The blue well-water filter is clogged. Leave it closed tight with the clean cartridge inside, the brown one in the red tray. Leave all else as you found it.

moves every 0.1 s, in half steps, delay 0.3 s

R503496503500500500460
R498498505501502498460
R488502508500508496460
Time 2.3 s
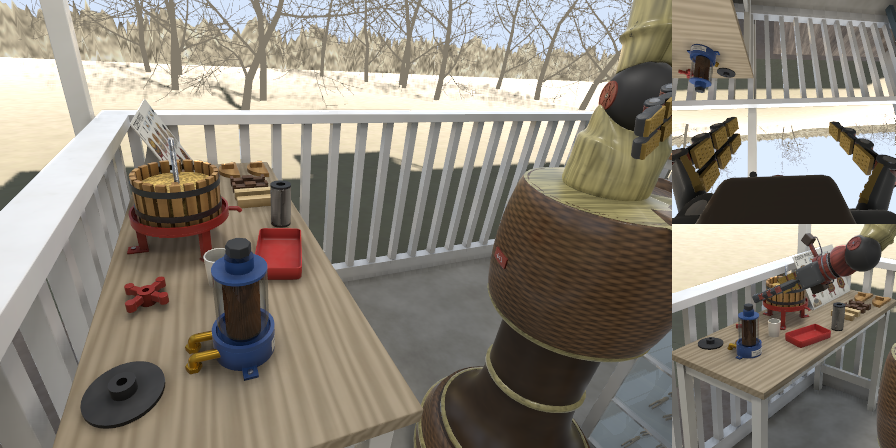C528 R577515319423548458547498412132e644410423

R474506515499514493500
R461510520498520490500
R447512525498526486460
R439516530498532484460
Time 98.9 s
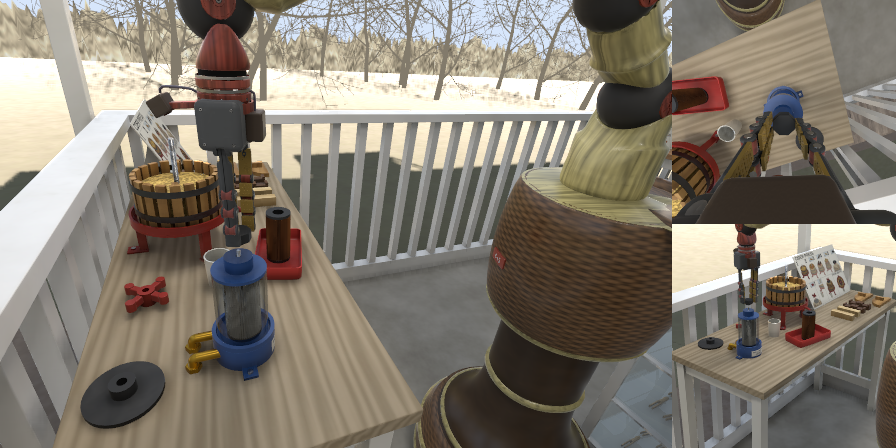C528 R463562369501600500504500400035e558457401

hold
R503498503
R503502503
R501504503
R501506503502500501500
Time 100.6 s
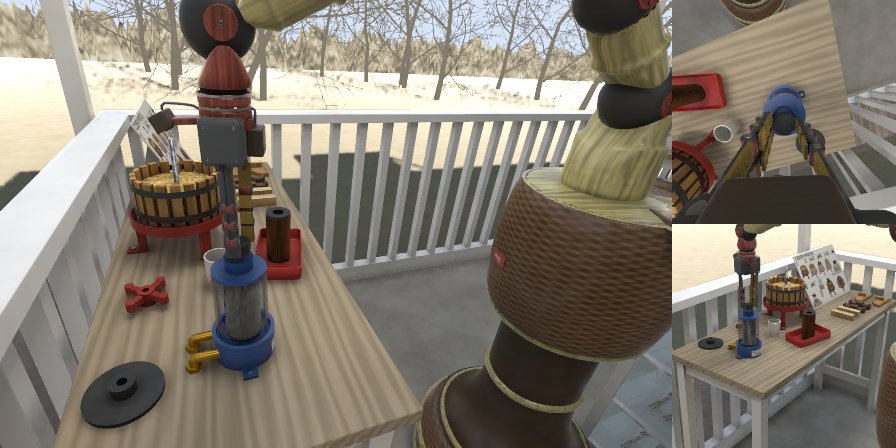C528 R463566369500600500506500400035e557459401

R504502502502614501500
R504502502502614501500
R502502501500616500500
R502502501501616498500
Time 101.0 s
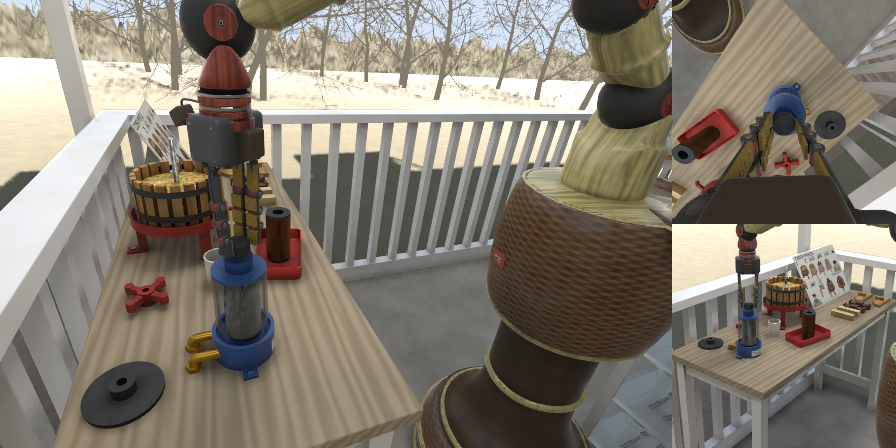C528 R463566369500600500447500415035e557459401

R502502501501616498500
R500502500502614501500
R500502500502614501500
R500502500500616500500
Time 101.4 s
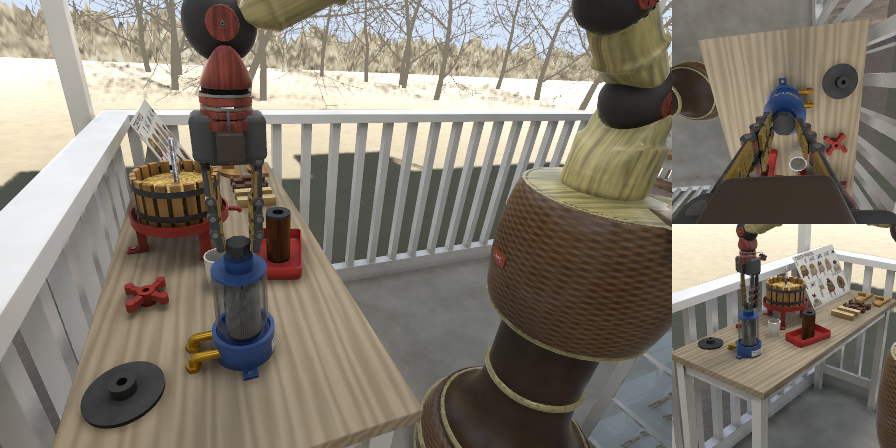C528 R463566370500600500402500481035e557459401

R498502499499616502500
R498502499501616503500
R498502499502616501500
R497502501502616501500
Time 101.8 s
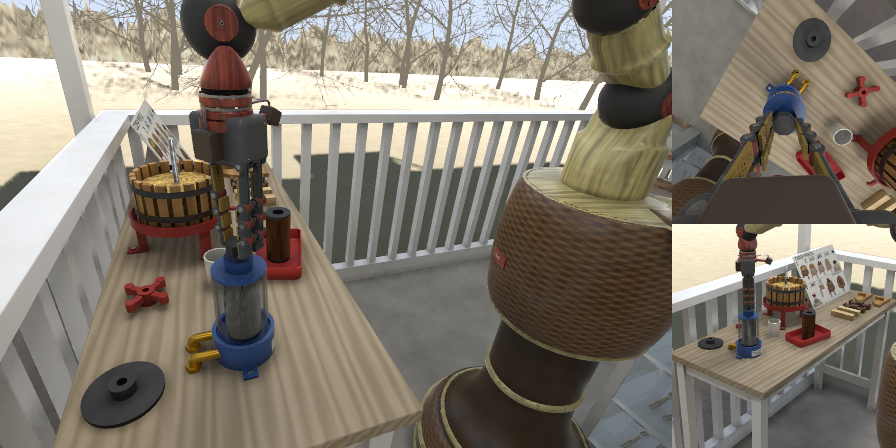C528 R464566369501600500419500559035e556460401

R497502501501614503500
R497502501503614503500
R497502503503616503500
R497502503504616502500
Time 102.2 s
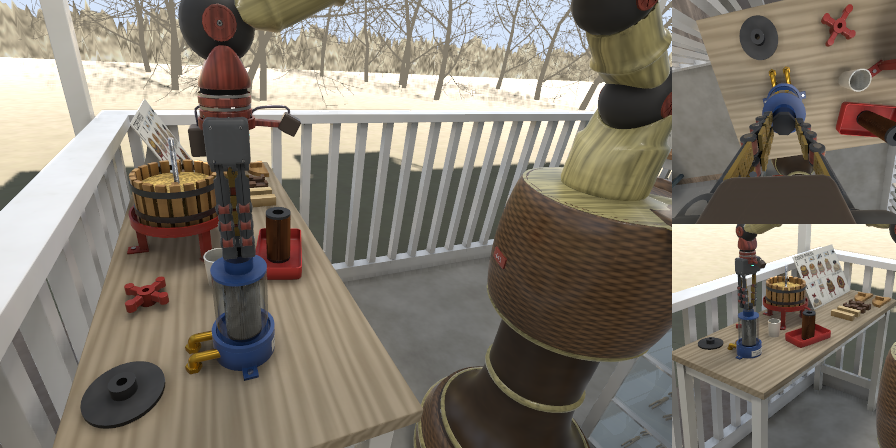C528 R464566369502600499489501599035e556460401

R497502503504614502500
R497500503504614502500
R498498505504616502500
R498496505504616500500
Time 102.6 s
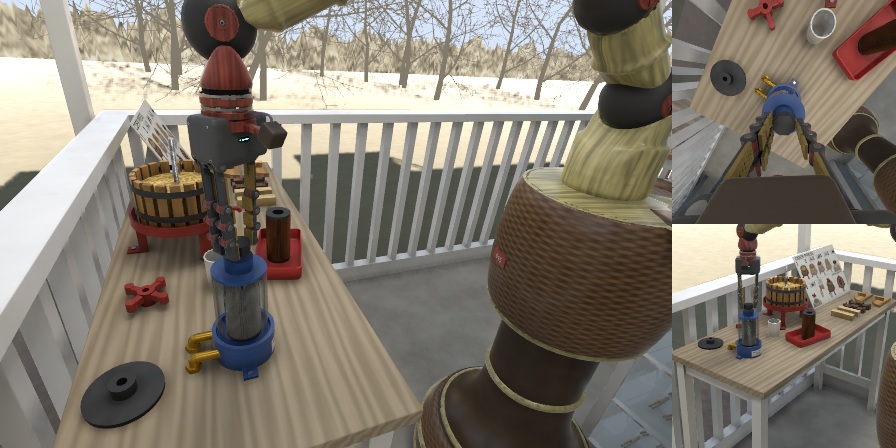C528 R464566369501600499565501576035e556460401

R498496505504616500500
R499494506503614499500
R499492506503614499500
R499490506503616499500
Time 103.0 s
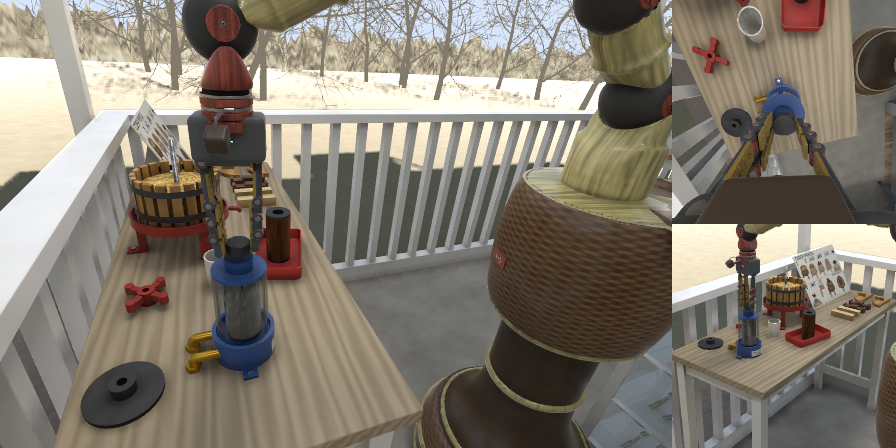C528 R464567369500600499600500504035e557459401

R502490505502608501500
R502488505502570501500
hold
hold
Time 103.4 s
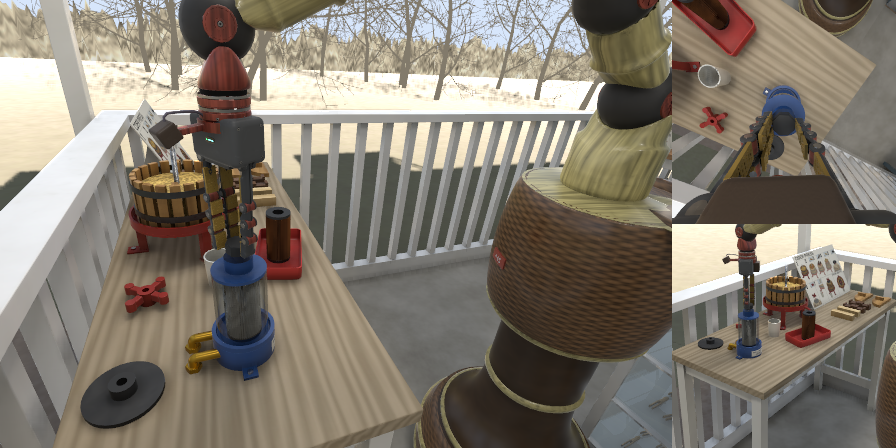C528 R463567369500600500571500430035e557459401

hold
R502490505500500500511
R502492505
R502494505
R503496503502492501500
R504498502500454500500
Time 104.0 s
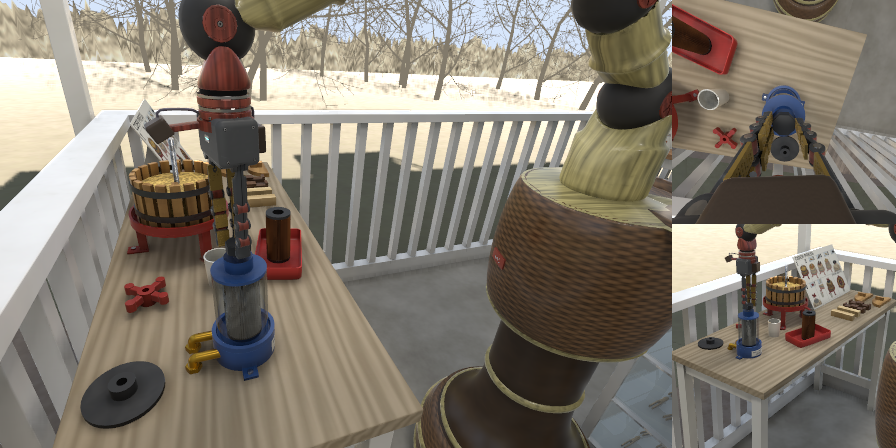C528 R463567369500600500555500417035e557459401

R503500499498414499500
R502498501498392499500
R504496502500388500500
R504494502497386501500
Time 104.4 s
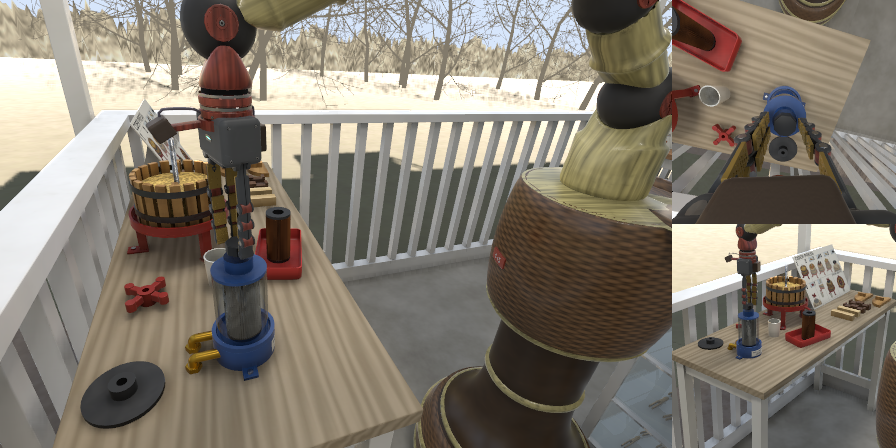C528 R463566369500600500566500425047e557459401

R505496502498386499500
R503496503498386499500
R504496502498386499500
R502496501497386501500
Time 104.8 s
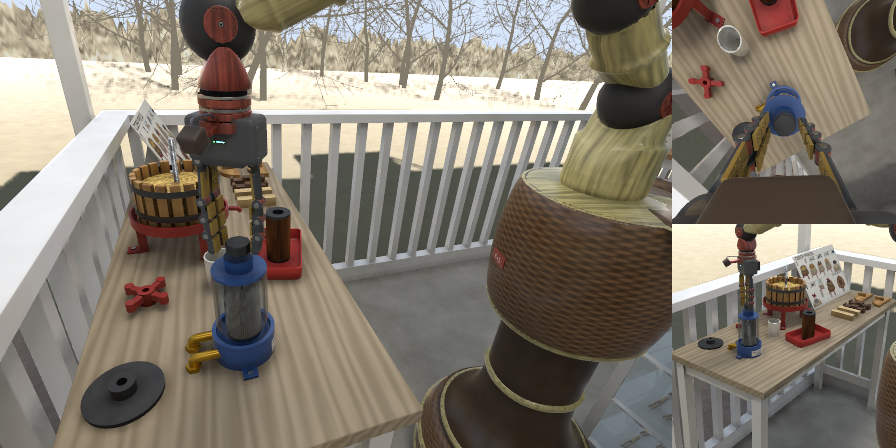C528 R463567369500600500600500494047e557459401

R504496502497386501500
R503496503500388500500
R503496503500388500500
R504496502498386499500
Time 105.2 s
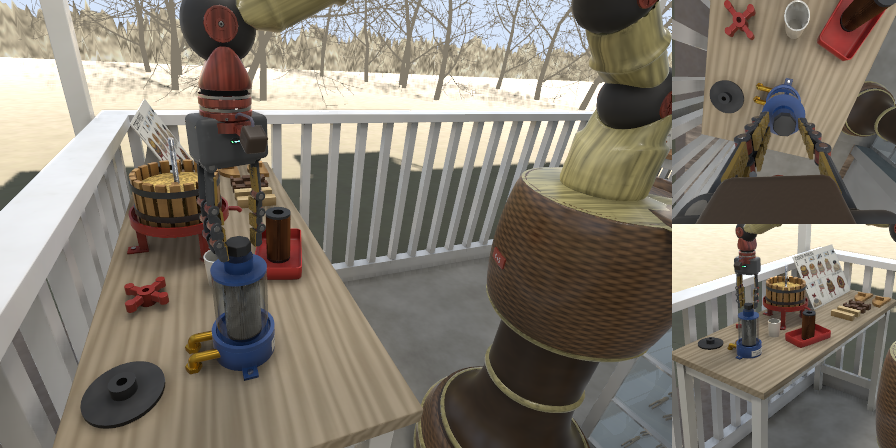C528 R463567369500600500572500570047e557459401

R504496502498386499500
R503496503498386499500
R503496503497386501500
R501496503497386501500
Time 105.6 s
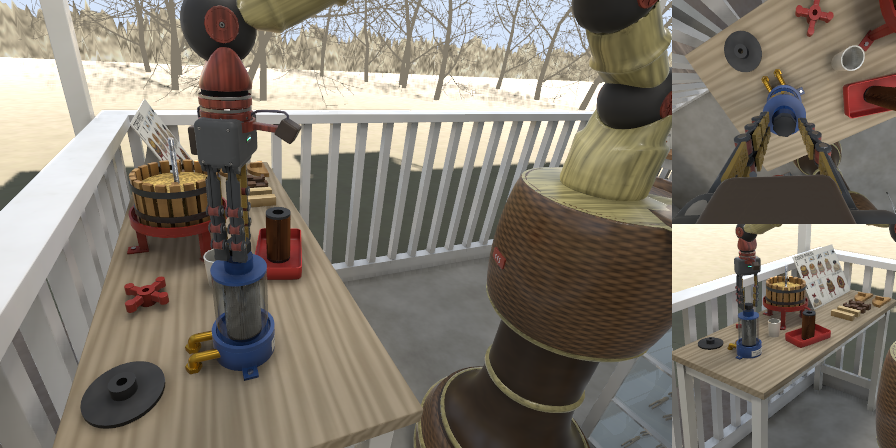C528 R464567369500600500498500600047e557459401

R502496501500386500500
R504496502500386500500
R504496502498388499500
R503496503497388501500
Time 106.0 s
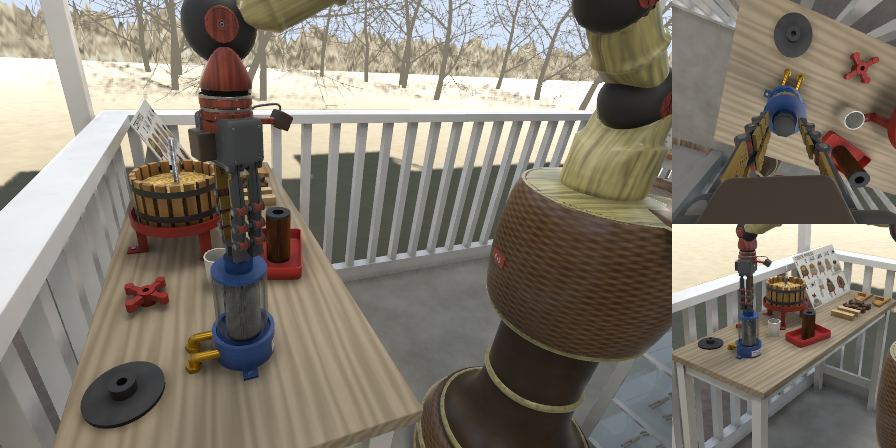C528 R463567369500600499425501567047e557459401

R501496503497386501500
R504496502498386499500
R504496502498386499482
R502496501497386501500
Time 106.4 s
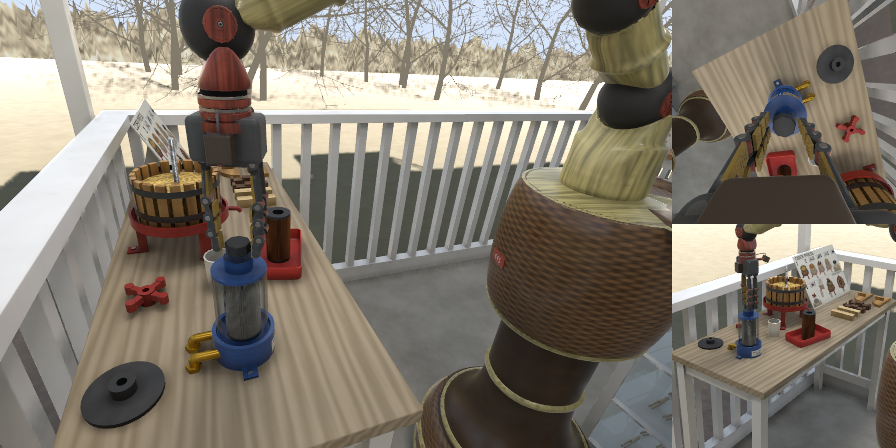C528 R463567369500600500400500491047e557459401

R503496503497386501500
R503494503499386502500
R504496502500402500500
R504496502500478500500
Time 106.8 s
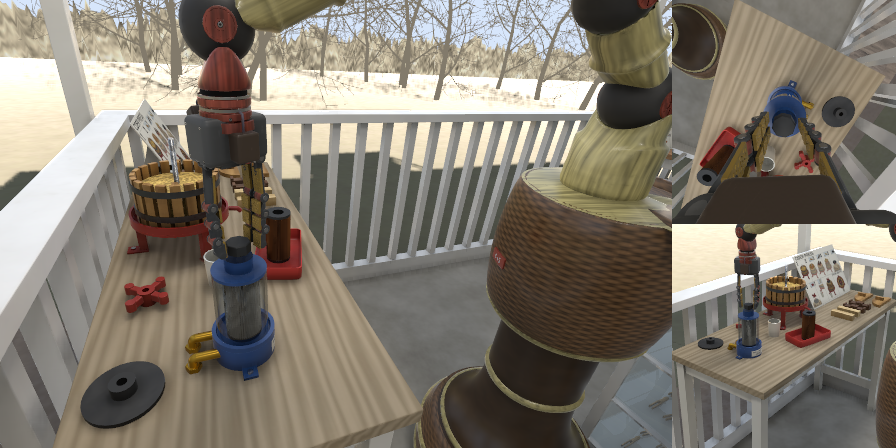C528 R463567369501600500439500421047e557459401

R504496502500562500500
R504496502500606500500
R504496502500614500500
R504496502502614501490
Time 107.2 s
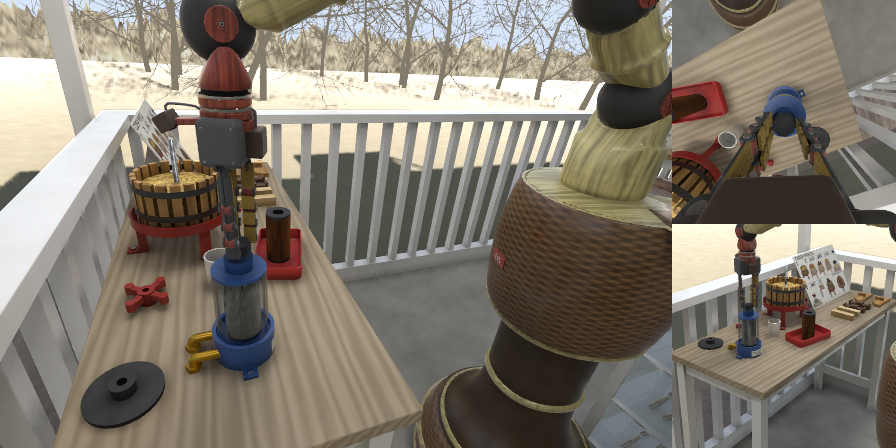C528 R463567369500600501492501400037e557459401

R504496502502614501500
R504496502503614499500
R502496501501614498500
R504496502500614500500
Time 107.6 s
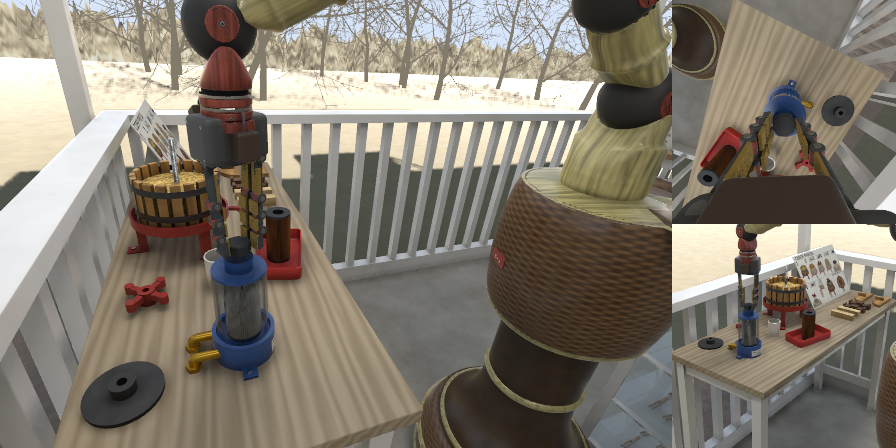C528 R463567369500600500424500436036e557459401

R504496502500614500500
R502496501501614498500
R502496501500614500500
R502496501502614501500
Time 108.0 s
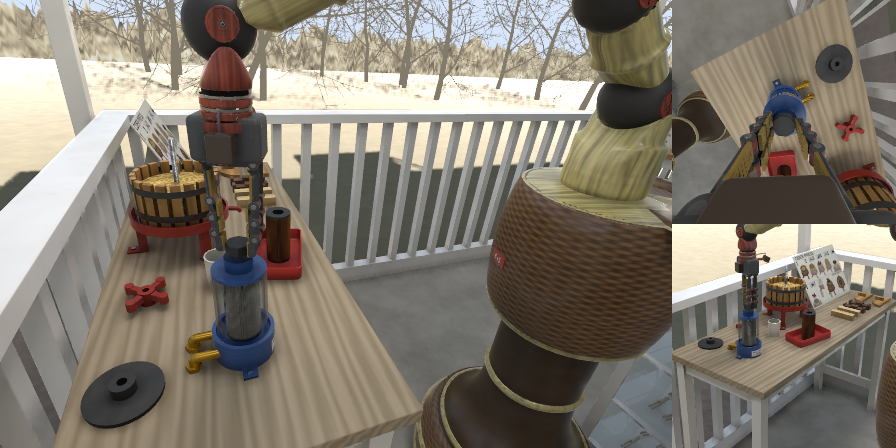C528 R463567369500600500401500512036e557459401

R502496501502614501500
R502496501502614501500
R502496501501614503500
R502496501502614501500
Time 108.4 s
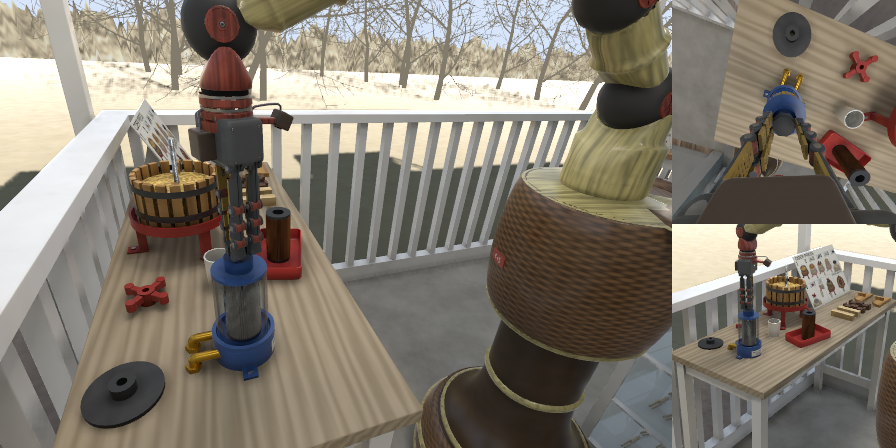C528 R463567369500600500442500581036e557459401

R502496501502614501500
R502496501504614502500
R502496501504614502500
R502496501503614499500
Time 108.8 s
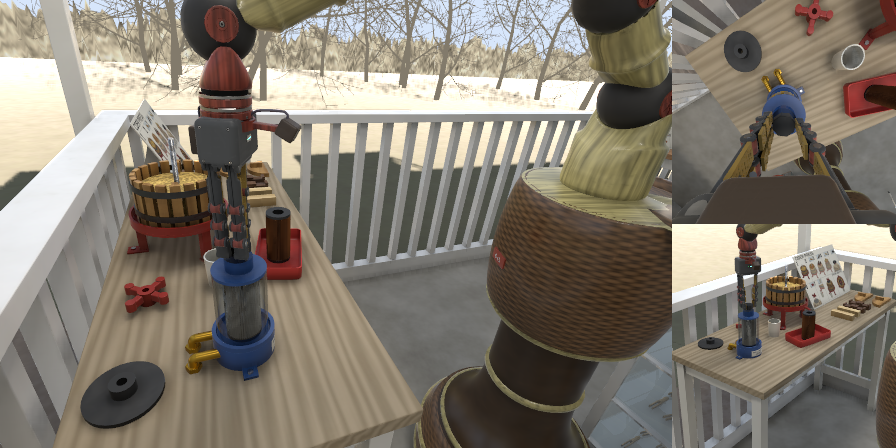C528 R464567369500600499520501598036e557459401

R502496501503614499500
R502496501503614499500
R502496501503612499500
R502496501502614501500
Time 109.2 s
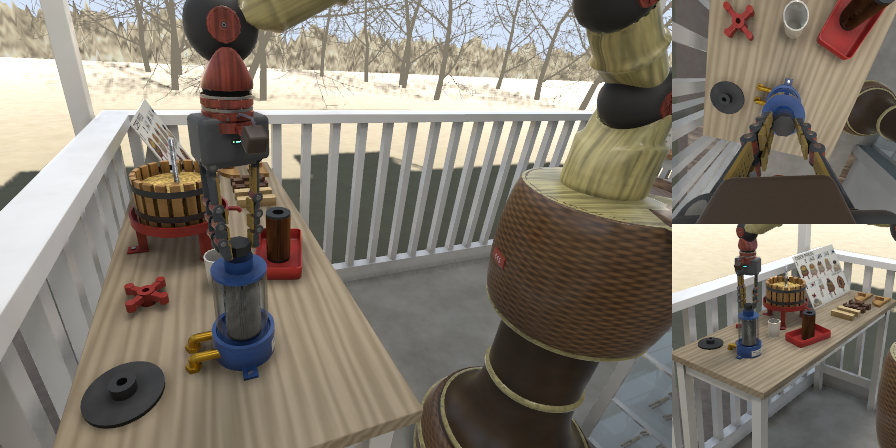C528 R464567369500600499585501552036e557459401

R502496501502614501500
R502496501502614501500
R504496502502606501500
R504496502500568500500
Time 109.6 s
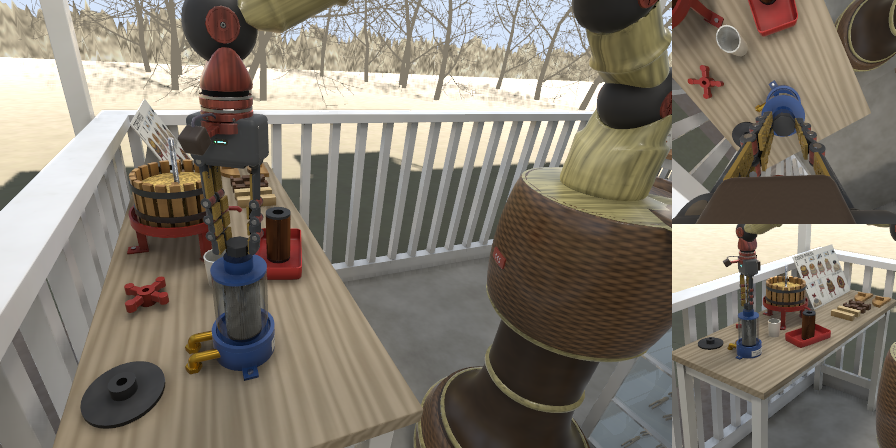C528 R464567369500600500596500473036e557459401

R504496502500526500500
hold
hold
R504496502500500500511
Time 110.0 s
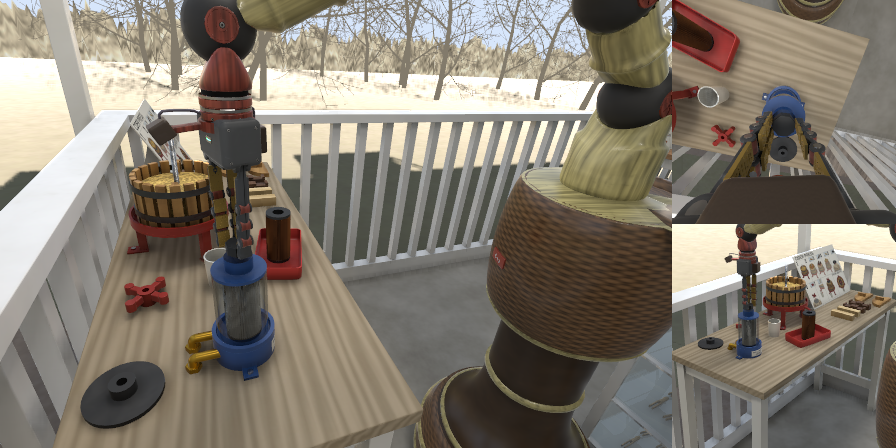C528 R463567369500600500557500418036e557459401

hold
hold
R504496502500490500500
R501496503500454500500
R501496503500414500500
